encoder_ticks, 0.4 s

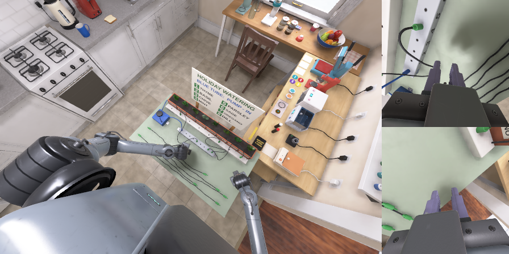R joints -5 31 -36 93 -17 -66 -4, 351 -245 979, 21 -15 -97, 85 -46 26, 25. L joints 1 31 -61 96 3 -68 -12, 294 147 972, 26 10 -96, -92 -26 -28, 21. Torso joints 786. Base. Camera 201 31 1891, 25 19 -95, 60 -80 0
1993,2398,1643,3112,1858,1295,2007,25,2054,2404,1358,3146,2079,1279,1912,21,786,0,0,2048

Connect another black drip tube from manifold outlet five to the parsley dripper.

2060,2413,1467,3078,1917,1155,1979,25,2128,2420,1221,3105,2109,1157,1871,21,786,0,0,2048
